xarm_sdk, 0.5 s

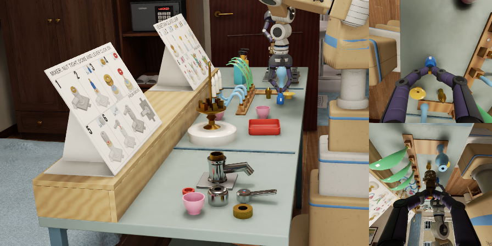R 339 -164 242, 0 58 -82, -100 0 0, 1, tips 0 -8 145, 0 9 146. L 291 65 73, 1 0 -100, 98 20 1, 2, tips 0 9 145, 0 -10 146. Base. Camera 148 2134 589, 25 -92 -30, -97 -24 -5
right.set_servo_cartesian([339.1, -164.3, 241.7, -179.9, 35.2, -90.2])
right.set_gripper_position(4)
right.move_thumb(0.0, -8.4, 144.7)
right.move_index(0.0, 8.8, 145.8)
left.set_servo_cartesian([290.9, 65.2, 73.4, 179.6, 0.0, 101.6])
left.set_gripper_position(12)
left.move_thumb(0.0, 8.5, 145.2)
left.move_index(0.0, -9.9, 146.0)
base.move(0.0, 0.0, 0.0)

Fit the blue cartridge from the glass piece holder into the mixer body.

right.set_servo_cartesian([339.2, -164.5, 241.8, -179.8, 35.2, -90.2])
right.set_gripper_position(0)
right.move_thumb(0.0, 20.7, 125.6)
right.move_index(0.0, -36.1, 108.9)
left.set_servo_cartesian([297.3, 72.9, 141.1, 180.0, 0.0, 94.4])
left.set_gripper_position(0)
left.move_thumb(0.0, -8.4, 136.0)
left.move_index(0.0, 16.6, 131.5)
base.move(0.0, -0.2, 0.0)
